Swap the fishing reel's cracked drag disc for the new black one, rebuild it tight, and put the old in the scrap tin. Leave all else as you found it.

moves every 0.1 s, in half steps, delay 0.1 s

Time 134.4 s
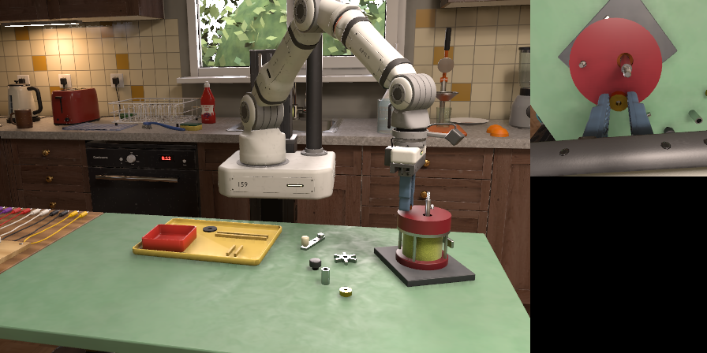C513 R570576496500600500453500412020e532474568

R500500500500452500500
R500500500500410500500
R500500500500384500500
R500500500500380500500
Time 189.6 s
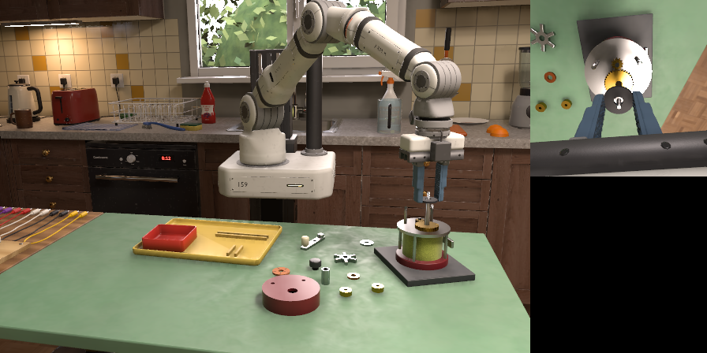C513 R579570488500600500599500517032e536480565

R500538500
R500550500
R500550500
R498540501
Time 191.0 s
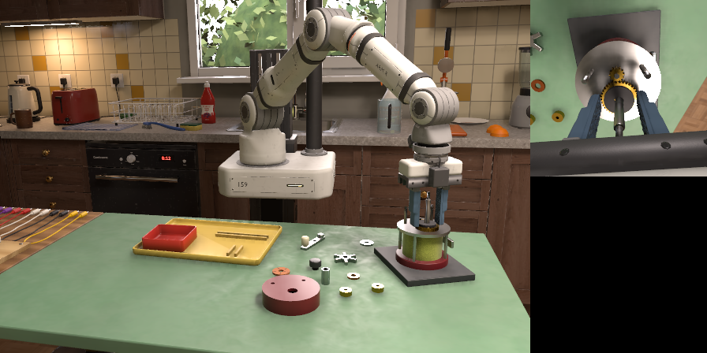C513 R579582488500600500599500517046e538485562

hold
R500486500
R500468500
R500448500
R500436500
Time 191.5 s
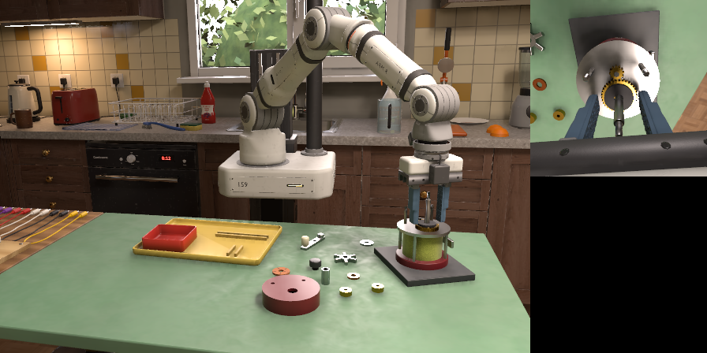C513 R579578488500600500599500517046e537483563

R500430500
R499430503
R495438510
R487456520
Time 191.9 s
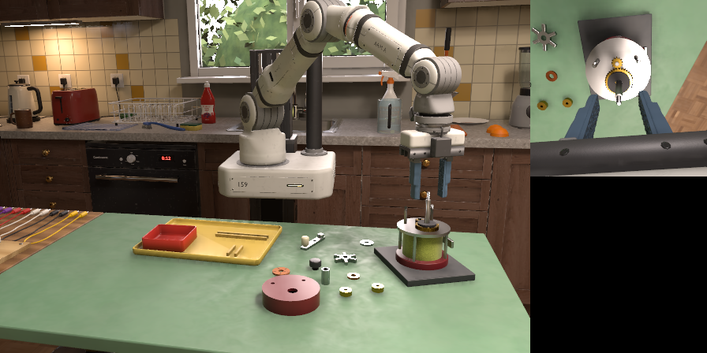C513 R579564488500600500599500517046e535478567

R474486538
R463518554500500500495
R455550571
R452570578
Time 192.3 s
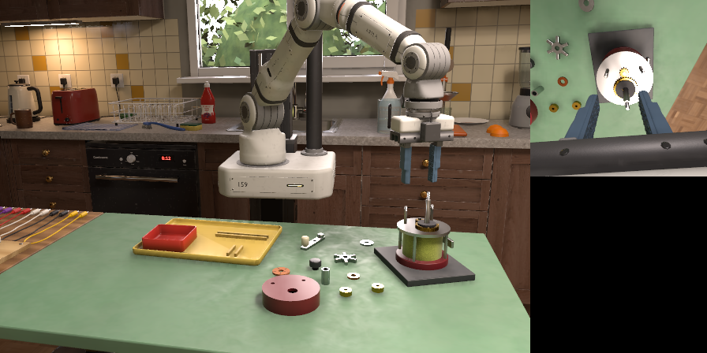C513 R573563497500600500599500517043e531469573

R451582579
R451586576
R452588573
R456584569
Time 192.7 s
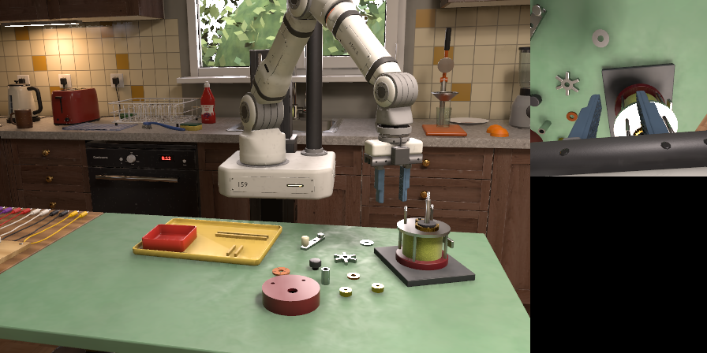C513 R563580513500600500599500517041e528464577

R464572559
R473556543
R485532524
hold
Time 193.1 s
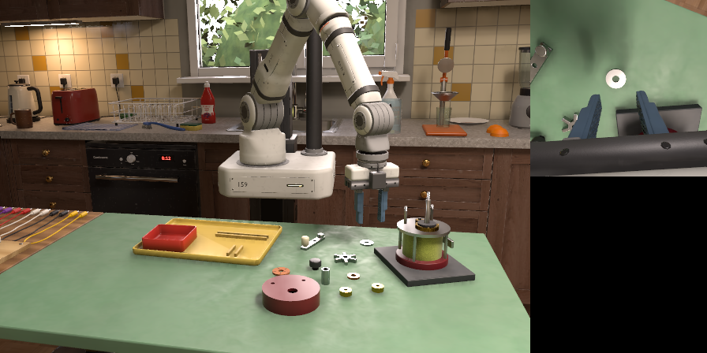C513 R557594523500600500599500517041e528465576

hold
hold
hold
R500516500
R500534500
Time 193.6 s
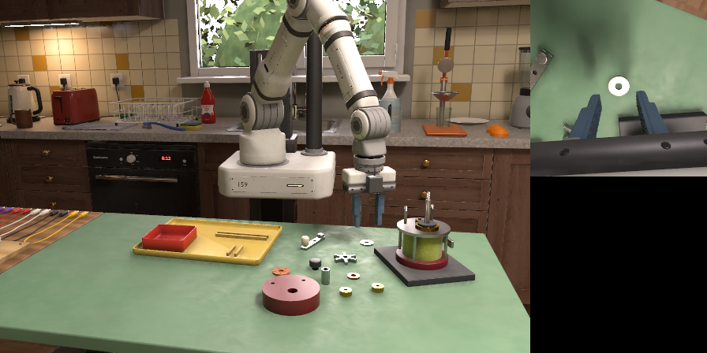C513 R556595524500600500599500517041e528465576

R500544500
R500542500
R499534503
R500526500
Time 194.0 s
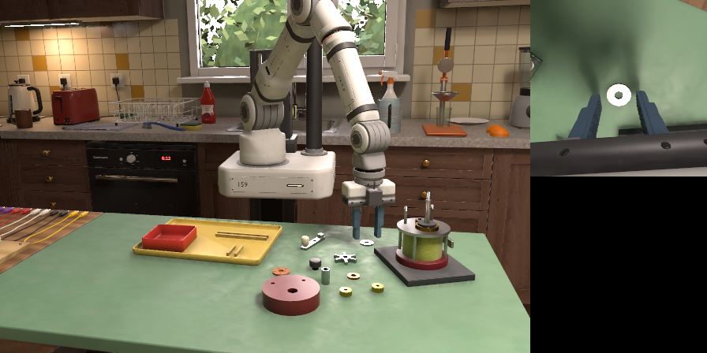C513 R556604524500600500599500517041e531470572

R500514500
R500506500
hold
R500500500
R500500500500500500460
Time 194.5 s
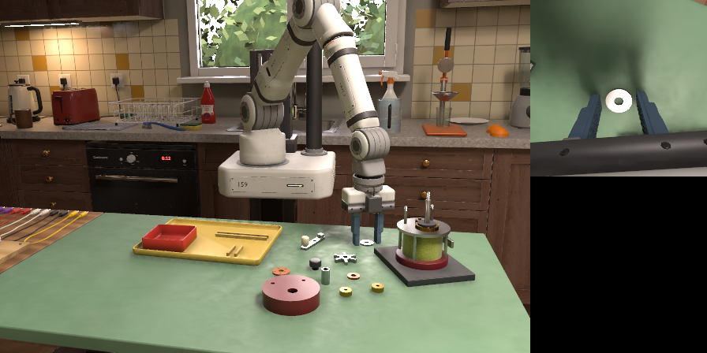C513 R556606524500600500599500517041e531471571

hold
hold
hold
hold
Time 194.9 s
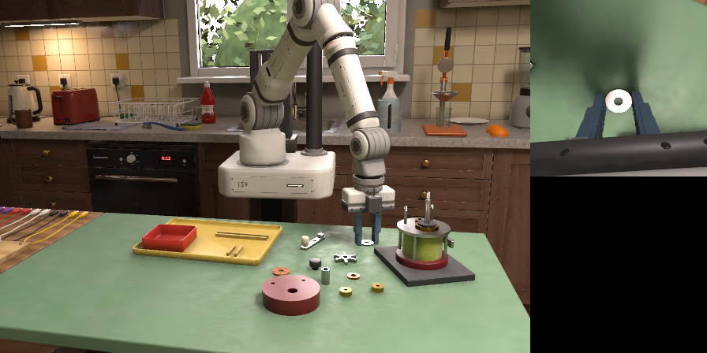C513 R556606524500600500599500517030e531471571

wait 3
R500486500
R502468499
R505432492
R510402482
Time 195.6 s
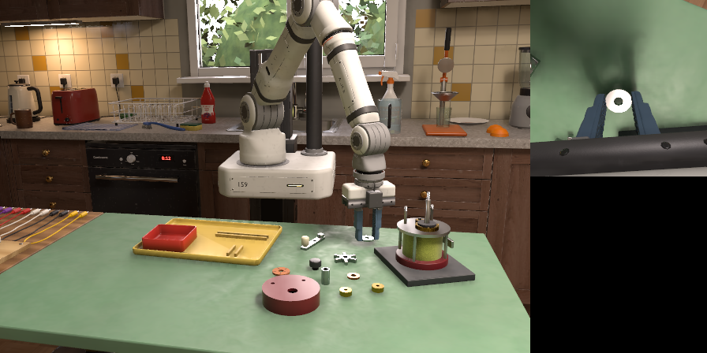C513 R557600523500600500599500517030e530468574

R522386464
R533388451
R542396435
R547402425
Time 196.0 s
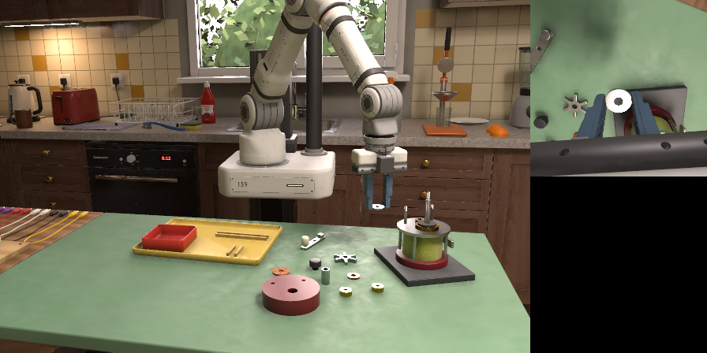C513 R563577514500600500599500517030e527463579

R553414416
R557426411
R557448411
R553470419
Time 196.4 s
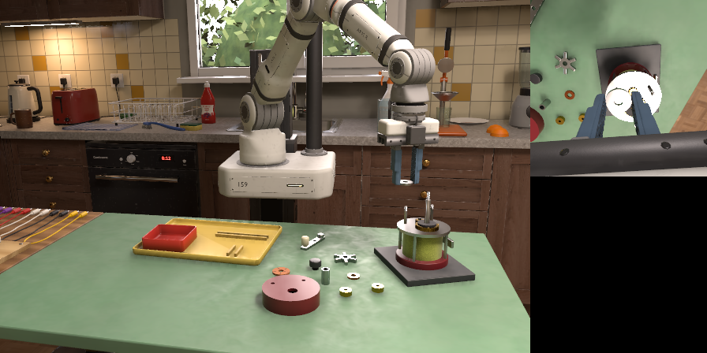C513 R573561497500600500599500517030e531470572

R537500443
R522518467
R509518487
hold
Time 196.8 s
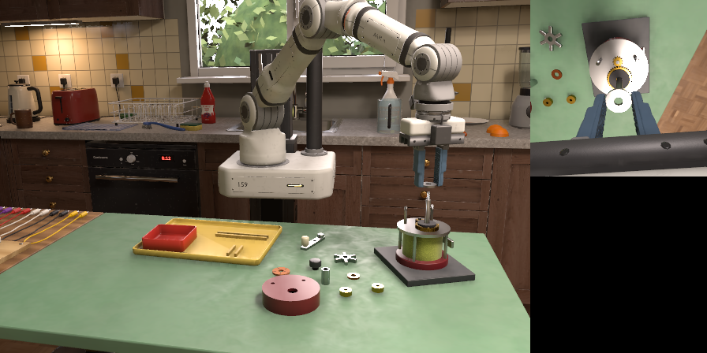C513 R579562488500600500599500517030e535478566

hold
hold
hold
R498518501
R498536501
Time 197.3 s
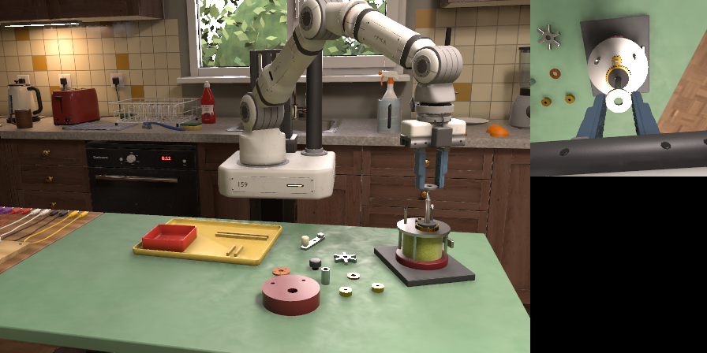C513 R579563488500600500599500517030e535478566

R500538500
R500524500
R501510502
hold
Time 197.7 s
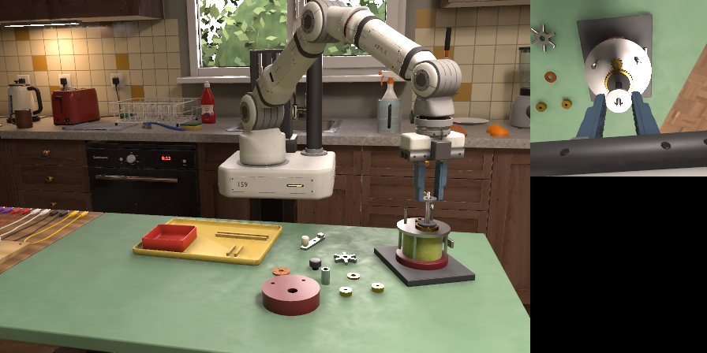C513 R579569488500600500599500517030e536480565

R500500500
hold
R498502501
R500518500
R500536500
